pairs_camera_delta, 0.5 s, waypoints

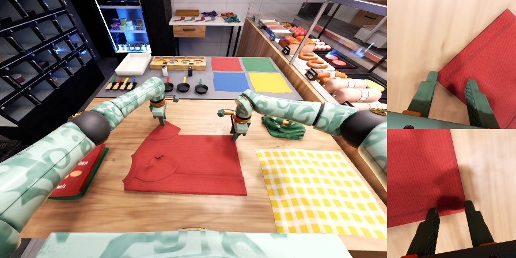R 197 31 638, -1 62 79, 3 -79 62, 34. L -165 -46 707, 0 62 78, -1 78 -62, 37. Base. Head 0 52. Camera 1351, 0 -62 -78

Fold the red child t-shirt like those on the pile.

R: position x=+0 y=+9 z=+11 rotation rx=+0.0 ry=-0.3 rz=-0.4 | L: position x=+2 y=+10 z=+10 rotation rx=+0.6 ry=+0.0 rz=+0.7 grip=-3 | base forward=+0 left=+0 turn_left=+0.0 | head pan=+0.1 tilt=+0.0
